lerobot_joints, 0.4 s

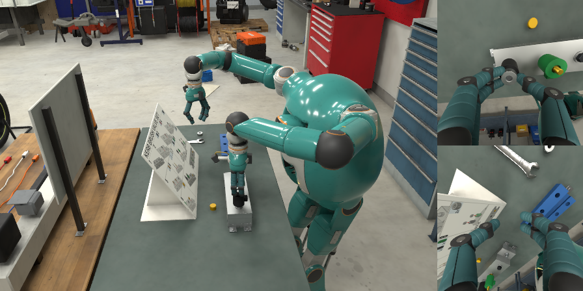R joints 81 80 -52 110 -78 100 28, 420 -297 177, 0 1 -100, -93 -37 0, 34, tips 0 -26 145, 12 25 147, -12 25 147. L joints 101 67 -80 114 -77 84 -49, 415 176 132, 0 0 -100, -44 -90 0, 18, tips 0 18 145, 12 -16 146, -12 -17 147. Torso joints 477. Base. Camera 755 1065 830, -26 -83 -49, -95 32 -4
{"right_j1.pos": 81.0, "right_j2.pos": 80.1, "right_j3.pos": -51.6, "right_j4.pos": 109.9, "right_j5.pos": -78.4, "right_j6.pos": 100.4, "right_j7.pos": 28.5, "right_grip.pos": 27, "right_thumb_x.pos": 0.0, "right_thumb_y.pos": -26.3, "right_thumb_z.pos": 145.2, "right_index_x.pos": 11.5, "right_index_y.pos": 24.6, "right_index_z.pos": 146.9, "right_middle_x.pos": -11.5, "right_middle_y.pos": 24.6, "right_middle_z.pos": 146.7, "left_j1.pos": 101.3, "left_j2.pos": 67.2, "left_j3.pos": -80.0, "left_j4.pos": 113.5, "left_j5.pos": -77.2, "left_j6.pos": 84.5, "left_j7.pos": -48.7, "left_grip.pos": 14, "left_thumb_x.pos": 0.0, "left_thumb_y.pos": 18.2, "left_thumb_z.pos": 145.2, "left_index_x.pos": 11.5, "left_index_y.pos": -16.4, "left_index_z.pos": 146.2, "left_middle_x.pos": -11.5, "left_middle_y.pos": -16.8, "left_middle_z.pos": 146.5, "t1.pos": 477.4, "forward.pos": 0.0, "left.pos": 0.0, "turn_left.pos": 0.0}

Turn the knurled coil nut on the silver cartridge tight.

{"right_j1.pos": 80.6, "right_j2.pos": 79.8, "right_j3.pos": -51.9, "right_j4.pos": 109.6, "right_j5.pos": -78.6, "right_j6.pos": 100.2, "right_j7.pos": 28.4, "right_grip.pos": 27, "right_thumb_x.pos": 0.0, "right_thumb_y.pos": -26.4, "right_thumb_z.pos": 145.6, "right_index_x.pos": 11.5, "right_index_y.pos": 24.7, "right_index_z.pos": 146.8, "right_middle_x.pos": -11.5, "right_middle_y.pos": 23.9, "right_middle_z.pos": 146.8, "left_j1.pos": 98.5, "left_j2.pos": 66.9, "left_j3.pos": -77.2, "left_j4.pos": 114.0, "left_j5.pos": -78.8, "left_j6.pos": 86.2, "left_j7.pos": -101.8, "left_grip.pos": 3, "left_thumb_x.pos": 0.0, "left_thumb_y.pos": 5.2, "left_thumb_z.pos": 140.2, "left_index_x.pos": 11.5, "left_index_y.pos": -7.7, "left_index_z.pos": 143.2, "left_middle_x.pos": -11.5, "left_middle_y.pos": -7.7, "left_middle_z.pos": 143.5, "t1.pos": 479.1, "forward.pos": 0.0, "left.pos": 0.0, "turn_left.pos": 0.0}
